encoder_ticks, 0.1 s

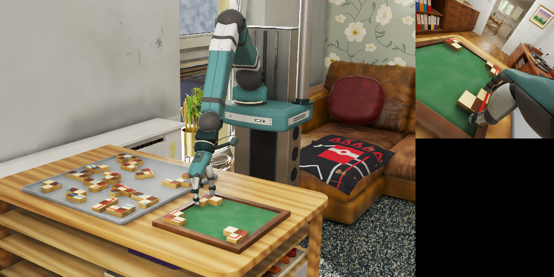R joints -16 45 106 -10 19, 624 188 26, 0 21 -98, 100 1 0, 44, tips 16 6 125, 15 85 126, 6 45 64. Torso joints 561. Base. Camera 1786 1025 610, -79 -56 -27, -58 82 0
1866,2557,3258,1937,2266,44,16,6,125,15,85,126,6,45,64,561,0,0,2048

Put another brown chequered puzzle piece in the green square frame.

1867,2557,3258,1937,2266,44,16,6,125,15,87,126,6,44,70,561,0,0,2048
